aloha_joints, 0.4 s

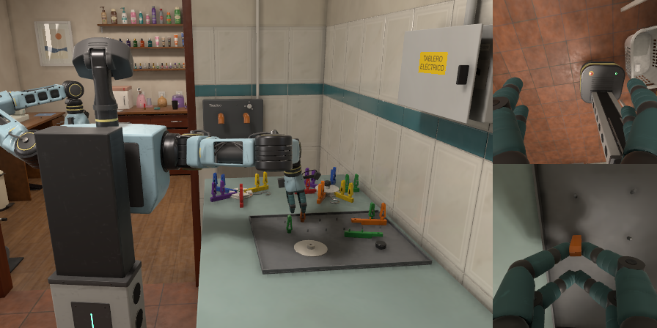R joints 75 127 -87 123 -96 70 -9, 253 -553 57, 12 -14 -98, -99 -13 -10, 5, tips 19 -9 130, 19 12 130, -19 5 128, -19 -5 128. L joints 138 65 -118 113 113 -98 134, 407 283 225, 0 0 -100, 0 -100 0, 112, tips 19 66 131, 19 -66 131, -19 -66 131, -19 66 131. Torso joints 703. Base. Camera -996 -483 582, 96 8 -28, 8 -100 -1
[2.403, 1.138, -2.061, 1.967, 1.979, -1.705, 2.343, 1.00, 0.019, 0.066, 0.131, 0.019, -0.066, 0.131, -0.019, -0.066, 0.131, -0.019, 0.066, 0.131, 1.316, 2.218, -1.527, 2.151, -1.673, 1.229, -0.155, 0.05, 0.019, -0.009, 0.130, 0.019, 0.012, 0.130, -0.019, 0.005, 0.128, -0.019, -0.005, 0.128, 0.703, 0.000, 0.000, 0.000]

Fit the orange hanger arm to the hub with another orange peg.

[2.403, 1.139, -2.061, 1.968, 1.978, -1.704, 2.344, 1.00, 0.019, 0.066, 0.131, 0.019, -0.066, 0.131, -0.019, -0.066, 0.131, -0.019, 0.066, 0.131, 1.350, 2.240, -1.452, 2.159, -1.628, 1.318, -0.161, 0.00, 0.019, 0.012, 0.117, 0.019, -0.023, 0.106, -0.019, -0.023, 0.108, -0.019, 0.023, 0.108, 0.704, 0.000, 0.000, 0.000]
